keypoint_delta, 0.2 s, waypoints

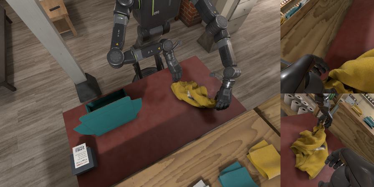R 196 795 576, 0 100 0, 59 0 -81, 47, tips 16 16 124, 21 78 125, 4 78 126, -13 78 122, -28 80 109. L 457 872 390, -2 100 -8, 25 8 96, 49, tips 15 -15 124, 21 -78 125, 4 -79 125, -12 -76 121, -28 -79 109. Base. Camera 932, -4 88 48, 100 5 0

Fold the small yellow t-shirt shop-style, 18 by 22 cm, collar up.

R501500501502500496496500503t500500500i499500499r500500500l501500500 L501502500500499495501499504t500499500i500500500m500500500r500499500l500499500 B500500500
